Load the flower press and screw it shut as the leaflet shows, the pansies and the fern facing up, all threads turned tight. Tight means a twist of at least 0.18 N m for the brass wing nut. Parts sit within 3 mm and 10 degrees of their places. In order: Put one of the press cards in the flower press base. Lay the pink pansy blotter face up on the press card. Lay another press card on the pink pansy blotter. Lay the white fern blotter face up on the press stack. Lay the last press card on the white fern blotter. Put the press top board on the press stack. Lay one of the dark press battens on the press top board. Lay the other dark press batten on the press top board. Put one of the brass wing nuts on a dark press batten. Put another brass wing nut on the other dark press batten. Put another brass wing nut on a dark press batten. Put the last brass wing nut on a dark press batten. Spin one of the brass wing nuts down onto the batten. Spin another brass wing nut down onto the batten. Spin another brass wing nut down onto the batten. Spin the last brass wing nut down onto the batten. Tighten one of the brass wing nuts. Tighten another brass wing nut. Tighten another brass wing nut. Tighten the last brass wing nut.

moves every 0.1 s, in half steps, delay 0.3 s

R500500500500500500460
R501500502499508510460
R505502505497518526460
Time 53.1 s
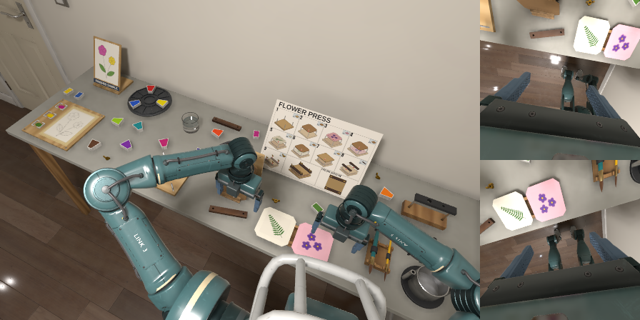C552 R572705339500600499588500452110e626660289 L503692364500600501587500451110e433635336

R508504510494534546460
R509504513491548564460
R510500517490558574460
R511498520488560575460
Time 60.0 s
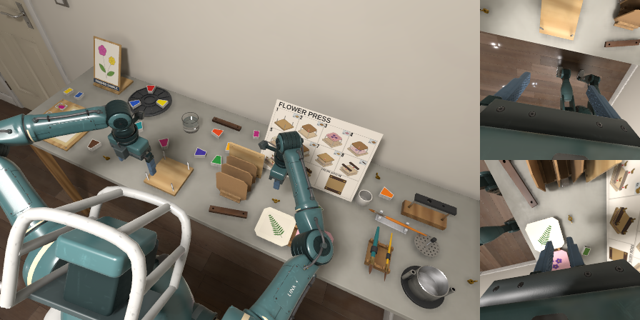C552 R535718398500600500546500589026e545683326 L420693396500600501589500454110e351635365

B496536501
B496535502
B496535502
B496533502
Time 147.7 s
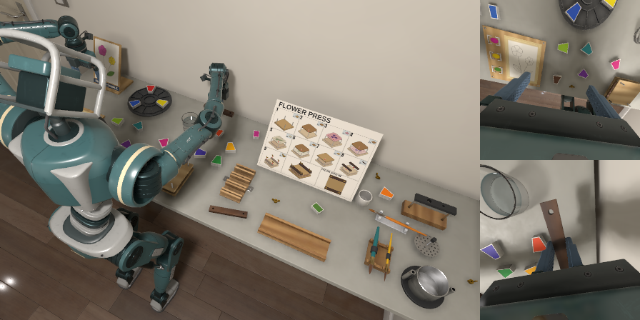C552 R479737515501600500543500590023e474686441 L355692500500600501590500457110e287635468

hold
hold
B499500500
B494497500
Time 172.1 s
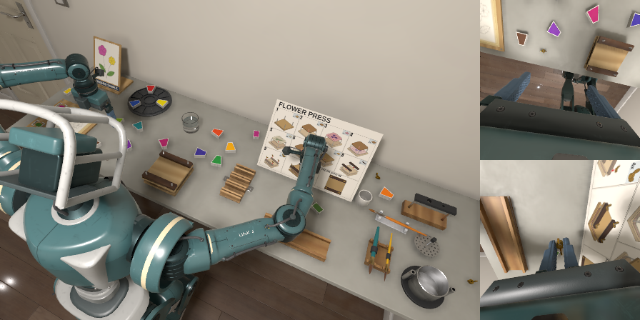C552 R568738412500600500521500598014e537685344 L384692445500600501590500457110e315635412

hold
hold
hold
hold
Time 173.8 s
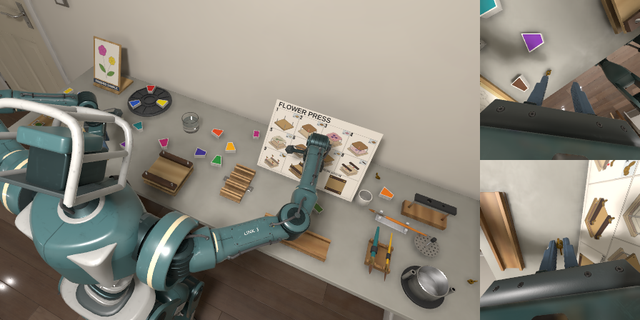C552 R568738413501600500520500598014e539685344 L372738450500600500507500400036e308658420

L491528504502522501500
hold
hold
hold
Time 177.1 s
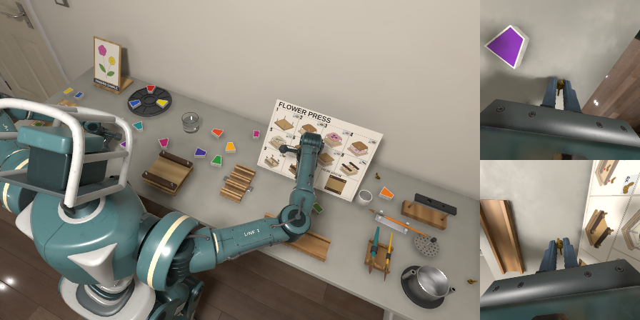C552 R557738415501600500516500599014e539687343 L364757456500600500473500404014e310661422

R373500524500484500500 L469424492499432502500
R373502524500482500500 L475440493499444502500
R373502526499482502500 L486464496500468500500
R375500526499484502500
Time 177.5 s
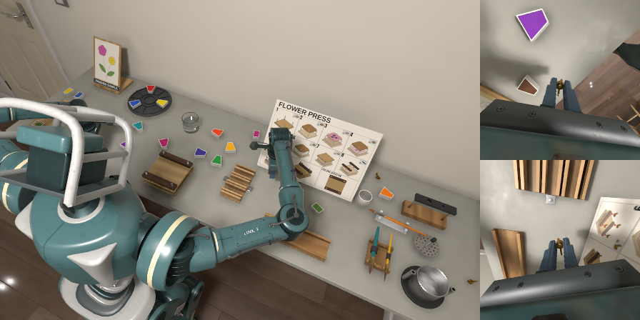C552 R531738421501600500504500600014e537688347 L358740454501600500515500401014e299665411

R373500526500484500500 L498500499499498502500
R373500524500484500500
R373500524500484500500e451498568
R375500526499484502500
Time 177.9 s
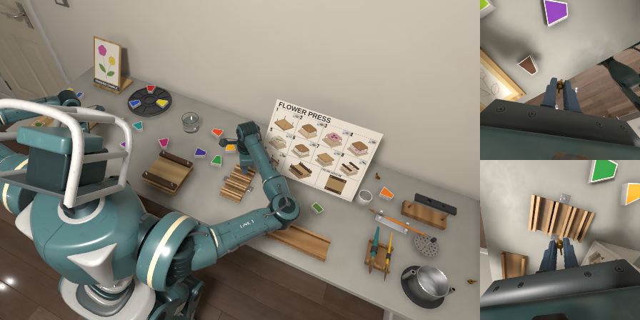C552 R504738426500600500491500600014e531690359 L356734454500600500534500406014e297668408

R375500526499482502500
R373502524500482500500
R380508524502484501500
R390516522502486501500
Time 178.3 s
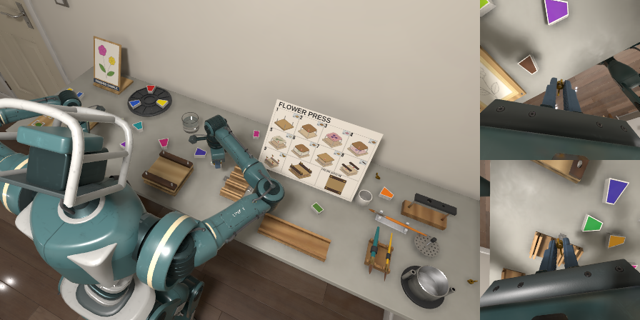C552 R477738432500600500479500598014e519691374 L356734454500600500535500406014e297667408

R415526516500490500500
R441530513500492500500
R471522507
hold
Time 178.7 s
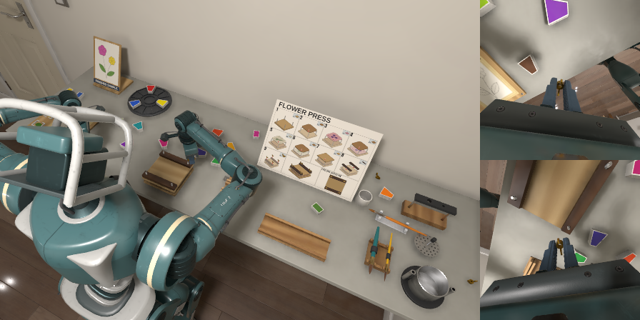C552 R453740437500600500468500595014e504692385 L356734454500600500534500406014e297667408

hold
hold
R500500500
hold
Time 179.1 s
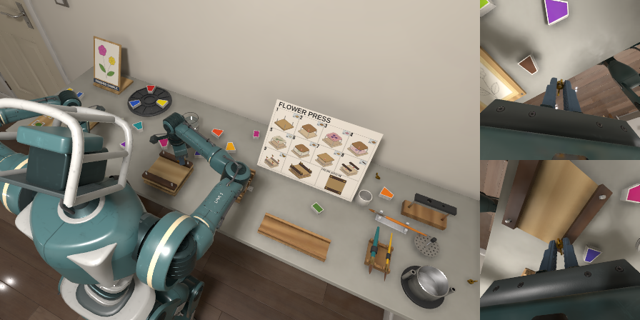C552 R447744438500600500466500594014e501694386 L356734454500600500534500406014e297667408

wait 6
R501500498
hold
hold
hold
R511502505
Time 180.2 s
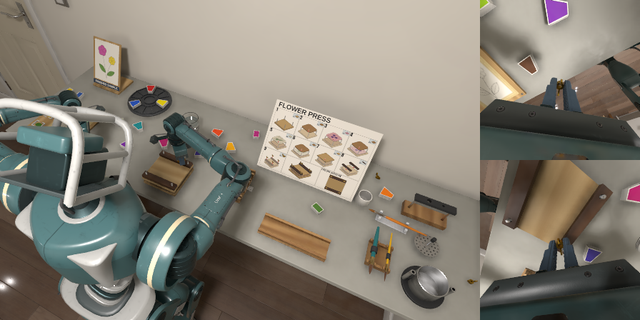C552 R447744438500600500466500594014e501694386 L356734454500600500534500406014e297667408

R522502510
R528502512
R524504511
R515506506
R506508502
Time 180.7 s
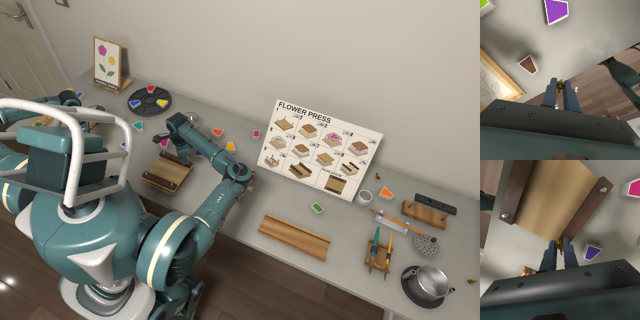C552 R451744439500600500466500594014e502694385 L356734454500600500534500406014e297667408

R502512501
R500516500
R500514500
R500510500
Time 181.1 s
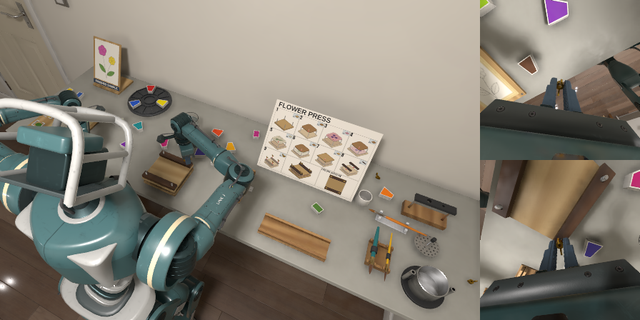C552 R453746440500600500466500594014e503694385 L356734454500600500534500406014e297667408

R500504500
hold
hold
R500504500
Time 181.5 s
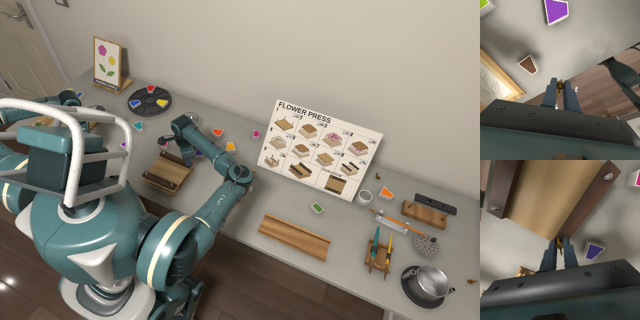C552 R453748440500600500466500594014e503696385 L356734454500600500534500406014e297667408

R500508500
hold
hold
hold
R500500500
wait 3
R500500500500500500511
hold
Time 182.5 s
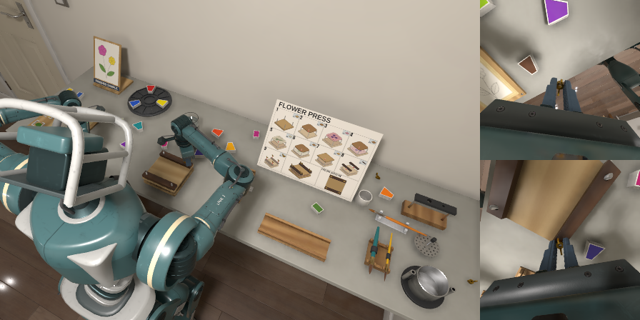C552 R453748440500600500466500594014e503696384 L356734454500600500534500406014e297667408

hold
hold
hold
hold
R500480500
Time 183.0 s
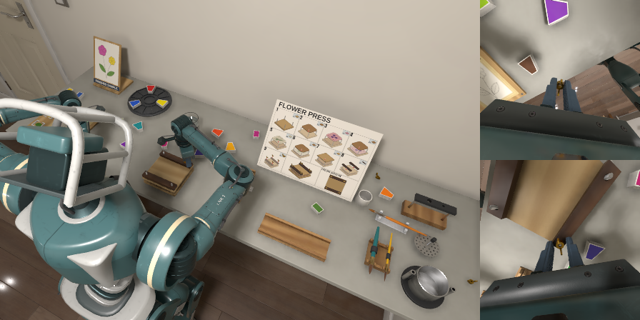C552 R453748440500600500466500594025e503696384 L356734454500600500534500406014e297667408

R498456499500500500515
R498426499
R498412499
R500436500
hold
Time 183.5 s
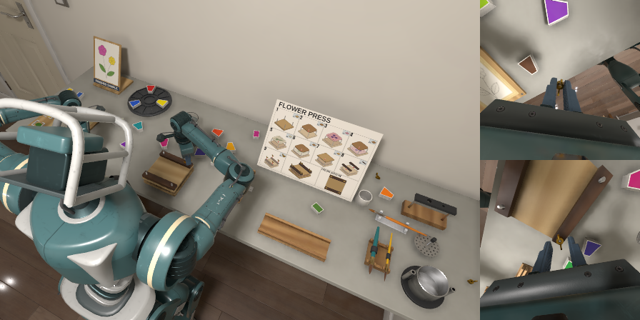C552 R453740440500600500466500594039e503692385 L356734454500600500534500406014e297667408

hold
hold
hold
R500500500
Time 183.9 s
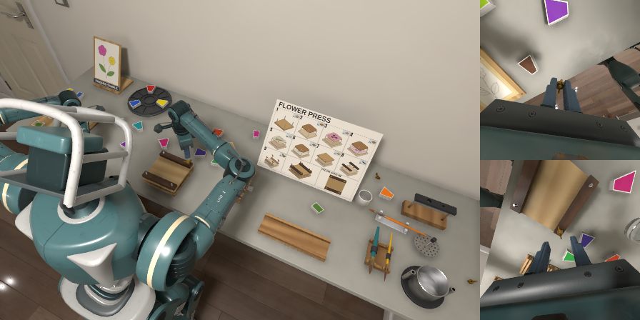C552 R453731440500600500466500594040e503688386 L356734454500600500534500406014e297667408

B500499500
B502496500
B504491500
B505485500
B507480500
B509476500
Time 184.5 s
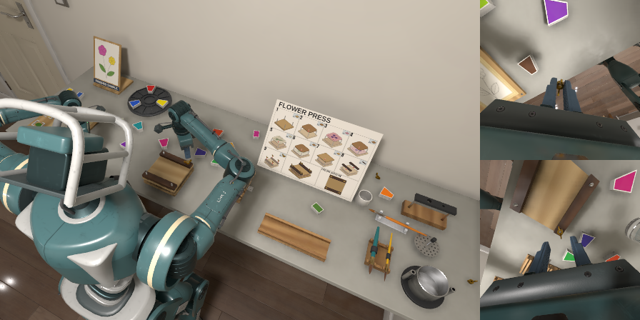C552 R454731440500600500466500594040e505688386 L357734454500600500534500406014e299667408

B510472500
B511469500
B512466500
B513465500
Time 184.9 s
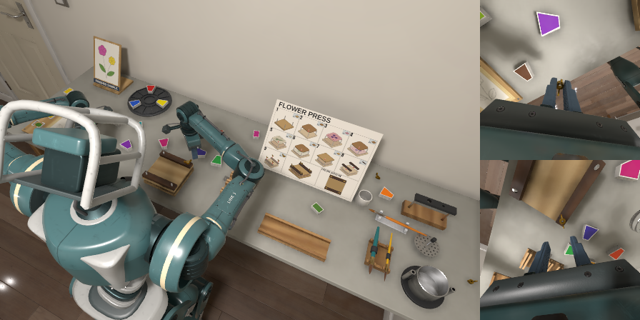C552 R463731439500600500466500594040e515688385 L366734453500600500534500406014e309667407

B513463500
B514462500
L500500500 B514462500
B514463500
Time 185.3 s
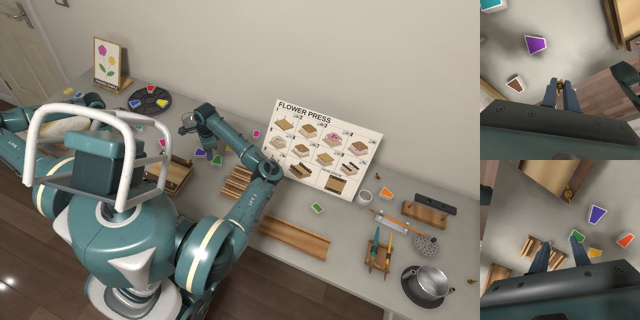C552 R479732438500600500466500594040e531688383 L381734451500600500534500406014e325667406

B513464500
B512466500
B511469500
B510472500
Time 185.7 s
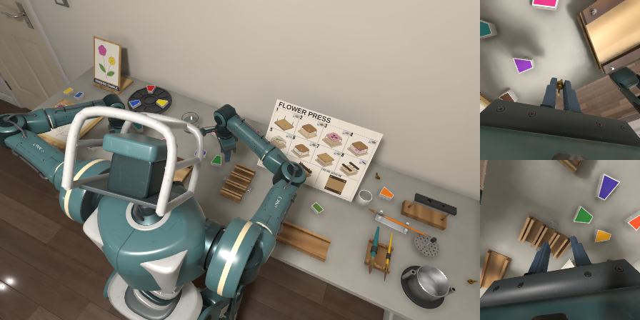C552 R496732436500600500466500594040e548688382 L398734450500600500534500406014e342667404

B509476500
B507480500
B506484500
B504489500
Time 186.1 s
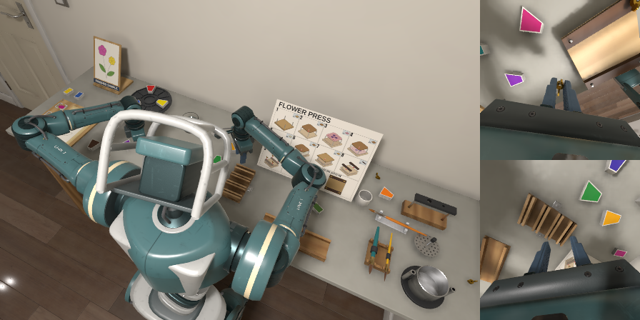C552 R510732435500600500466500594040e561688381 L412734449500600500534500406014e355667403

B502494500
hold
hold
hold
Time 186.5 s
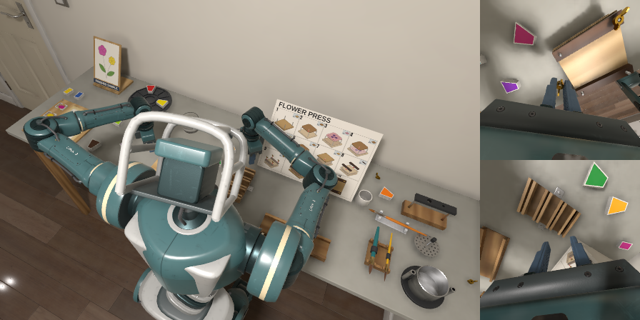C552 R516732435500600500466500594040e566688380 L419734448500600500534500406014e360667403

hold
hold
L499510467
L500520432e468632456
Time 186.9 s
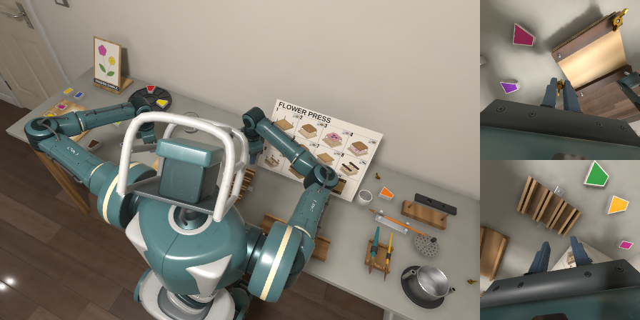C552 R516732435500600500466500594040e566688380 L419734448500600500534500406014e360667403

L501528413e476666442
L496530416
L497532435498502501500
L497534458
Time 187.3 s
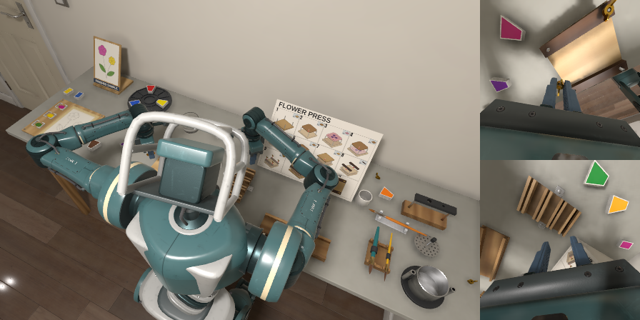C552 R516732434500600500466500594040e566688380 L418737437500600501535501406014e356690395

L499522481
hold
hold
L500500500
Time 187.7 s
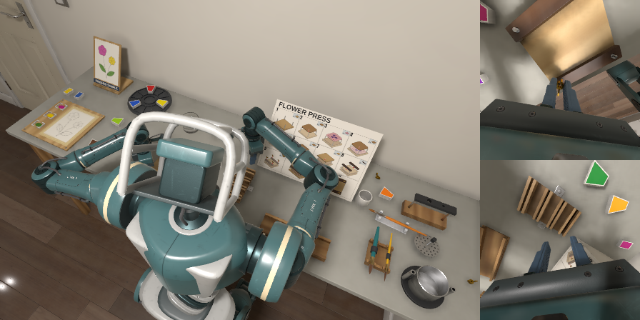C552 R516731434500600500466500594040e566688380 L417743427500600500534500406014e355702387

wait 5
L494500500
L487498501502500499500
L484498500
L484500500e495506480
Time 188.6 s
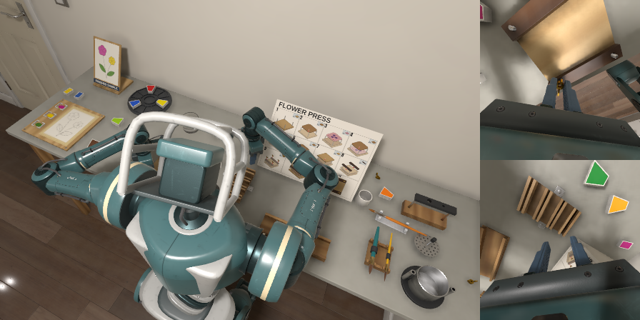C552 R516732434500600500466500594040e566688380 L417744427500600500534500406014e355702387

L489504501500502500500e494490490
L496506501e495486497
L500512500
L500516500
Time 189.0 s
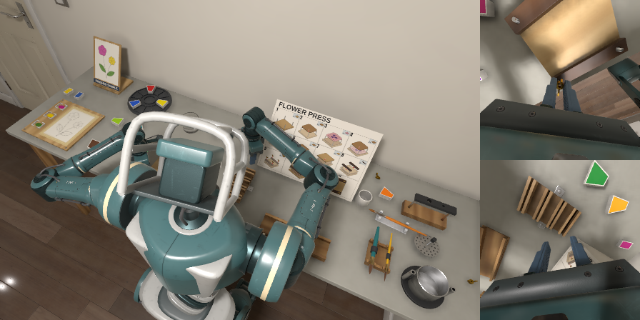C552 R516731434500600500466500594040e566688380 L414744427501600501533501406014e355704383

L500514500
L500510500
hold
hold
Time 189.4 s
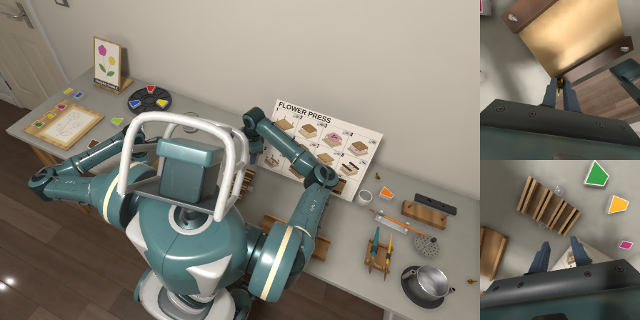C552 R516731434500600500466500594040e566688380 L414746427501600501533501406014e354703382

hold
L499500502
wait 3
L500500500500500500511
hold
hold
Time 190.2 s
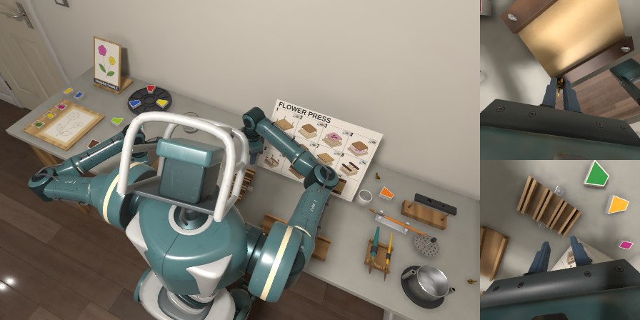C552 R516732434500600500466500594040e566688380 L414746427501600501533501406014e354703382

hold
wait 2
L502482499501502498500
L507464498500508494515
L524458496497530479500
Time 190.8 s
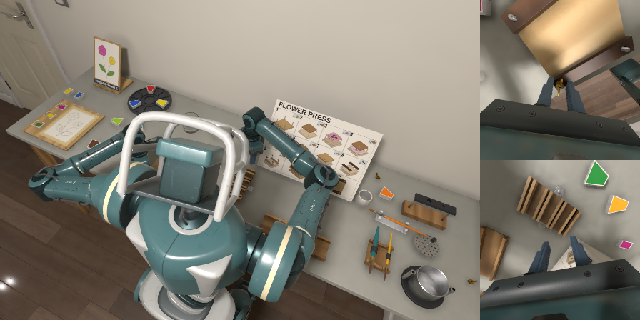C552 R516731434500600500466500594040e566688380 L414746427501600501533501406025e354703382

L543468493497554464500
L557482488496570451500
L560490485498576448500
L552494485498570452500
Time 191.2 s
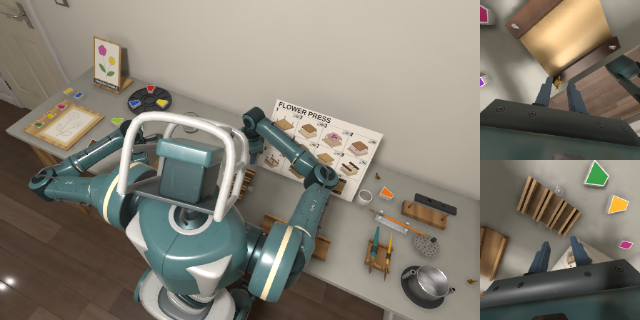C552 R516731434500600500466500594040e566688380 L417739427511599499519497402038e355706381

L542494489498558460500
L524496494499534475500
L509498498
hold
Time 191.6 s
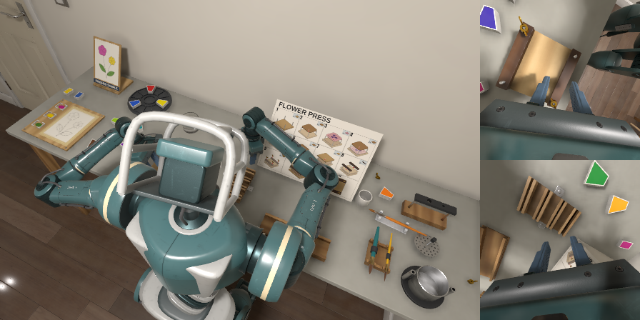C552 R516731434500600500466500594040e566688380 L429737424540590484467498406040e357710381

hold
hold
B500497500
B501491500
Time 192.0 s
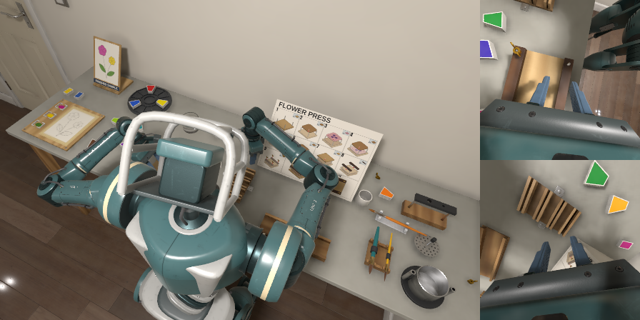C552 R516732434500600500466500594040e566688380 L431737423544587479457500410040e357711382

B502485500
B502479500
B502474499
B503469499
B503466500
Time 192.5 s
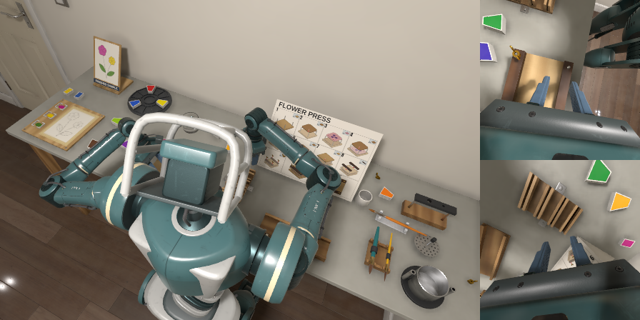C552 R520732433500600500466500594040e571688378 L435737422544587479457500410040e363711380

B504464500
B504463500
B503464499
B503466499
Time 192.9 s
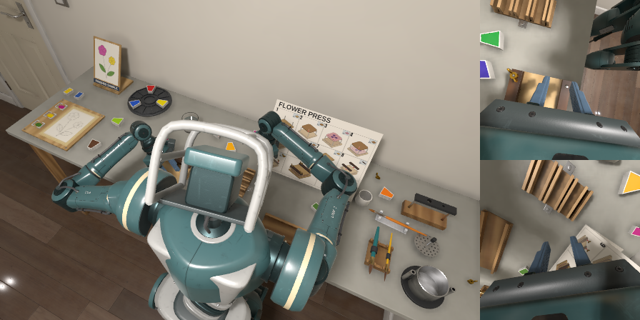C552 R533732429500600500466500594040e584688374 L447737417544587479457500410040e376711375

B503469499
B503473500
B502477500
B502483500
